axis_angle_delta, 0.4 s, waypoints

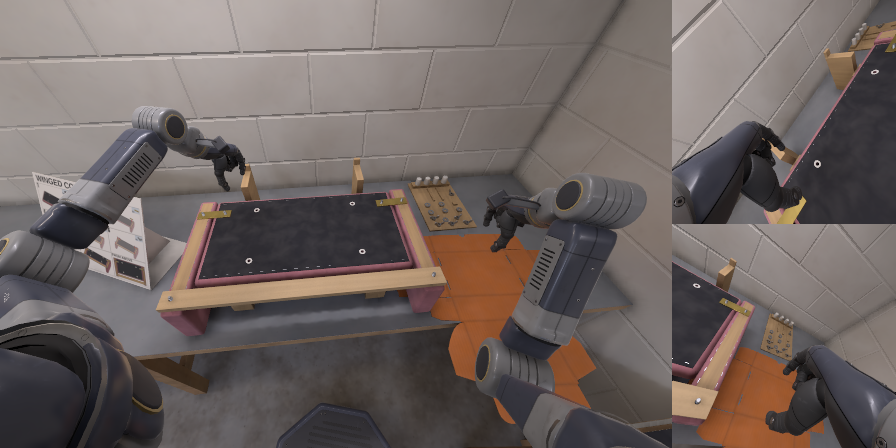R 524 -277 302, 0 0 -100, 100 0 0, 39, tips 15 10 124, 15 84 125, 7 43 74, -10 40 66, -21 39 59. L 623 384 300, 0 0 -100, -99 17 0, 38, tips 15 -11 124, 15 -84 125, 6 -43 74, -10 -40 66, -21 -39 60. Base. Camera 111 15 741, 66 10 -75, 16 -99 0

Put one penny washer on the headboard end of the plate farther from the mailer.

right position: 0.0 0.0 0.0; rotation: 0.83 0.55 0.06 0.1; gripper: 3.9; thumb: 0.0 0.0 0.0; index: 0.0 0.0 0.0; middle: 0.0 0.0 -0.1; ring: 0.0 0.0 0.0; little: 0.0 0.0 0.0
left position: 0.0 0.0 0.0; rotation: 0.98 0.20 0.05 0.1; gripper: 3.8; thumb: 0.1 0.1 0.0; index: 0.0 0.0 0.0; middle: 0.0 -0.1 -0.1; ring: 0.0 0.0 0.0; little: 0.0 0.0 0.0
base: 8.1 -2.0 -13.5
